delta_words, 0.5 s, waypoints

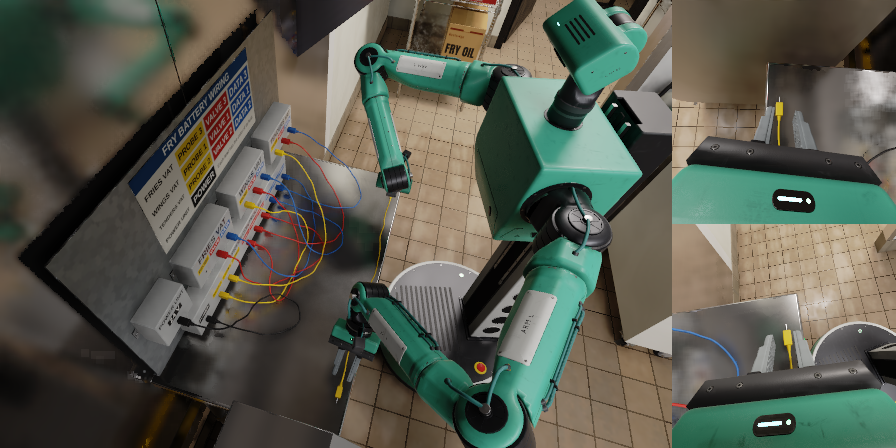R 252 981 925, 15 79 60, 97 0 -25, 28. L 70 957 282, -24 79 -56, -92 0 40, 28. Base. Camera 1043, 4 79 61, 100 -5 0

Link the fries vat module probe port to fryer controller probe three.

R down 3 away 1 tipaway 0 L left 3 down 29 near 17 ccw 8 B501500500
